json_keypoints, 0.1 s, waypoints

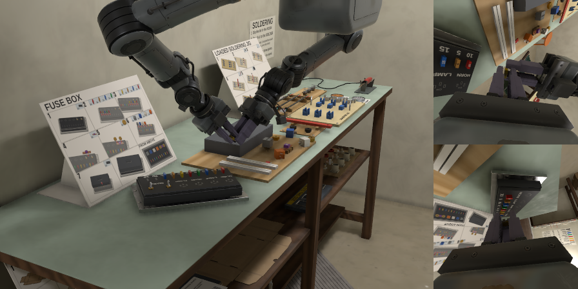R 253 -13 135, 31 63 -71, -90 44 -1, 18. L 264 11 147, -30 -62 -73, -32 -65 69, 14. Base. Camera -436 1377 649, 45 -83 -33, -88 -48 1
{"right": {"points": [215.9, -88.9, 219.6, 270.5, -21.1, 134.8, 236.3, -4.5, 134.6]}, "left": {"points": [300.4, 85.1, 234.2, 258.6, 0.1, 158.6, 269.5, 22.0, 135.4]}, "base": [0.0, 0.0, 0.000]}

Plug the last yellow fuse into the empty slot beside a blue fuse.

{"right": {"points": [217.0, -89.5, 219.4, 269.5, -20.8, 134.4, 238.3, -6.0, 134.1]}, "left": {"points": [299.2, 85.3, 234.4, 259.8, 4.8, 153.9, 266.3, 17.9, 140.2]}, "base": [0.1, -0.5, 0.000]}
